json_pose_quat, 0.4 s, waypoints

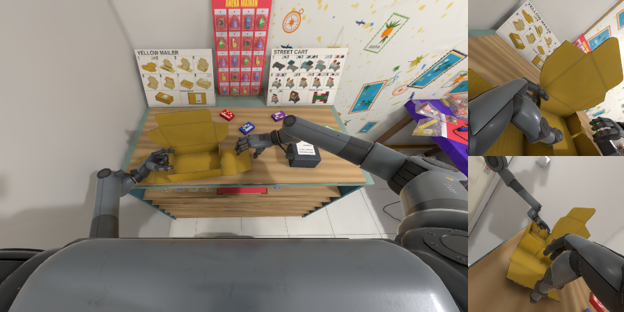R 505 -60 75, 1 41 -91, 3 91 41, 75, tips 17 1 125, 28 91 125, 6 92 125, -17 93 121. L 474 285 72, 13 -99 -11, -99 -14 8, 44, tips 21 -6 124, 27 -88 125, 6 -44 71, -13 -41 63. Base. Head 0 58. Camera 117 -1 676, 53 0 -85, 0 -100 0
{"right": {"position": [0.505, -0.060, 0.075], "rotation": [0.000, 0.015, 0.978, 0.210], "gripper": 0.075, "thumb": [0.017, 0.001, 0.125], "index": [0.028, 0.091, 0.125], "middle": [0.006, 0.092, 0.125], "ring": [-0.017, 0.093, 0.121]}, "left": {"position": [0.474, 0.285, 0.072], "rotation": [0.461, 0.580, -0.466, 0.485], "gripper": 0.044, "thumb": [0.021, -0.006, 0.124], "index": [0.027, -0.088, 0.125], "middle": [0.006, -0.044, 0.071], "ring": [-0.013, -0.041, 0.063]}, "base": [0.000, 0.000, 0.000], "head": [0.001, 1.012]}

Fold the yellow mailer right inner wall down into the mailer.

{"right": {"position": [0.500, -0.020, 0.065], "rotation": [0.003, 0.014, 0.958, 0.286], "gripper": 0.067, "thumb": [0.017, 0.006, 0.125], "index": [0.028, 0.084, 0.125], "middle": [0.006, 0.087, 0.125], "ring": [-0.017, 0.089, 0.121]}, "left": {"position": [0.472, 0.285, 0.063], "rotation": [0.467, 0.584, -0.459, 0.480], "thumb": [0.017, -0.005, 0.124]}, "base": [0.000, 0.000, -0.001]}
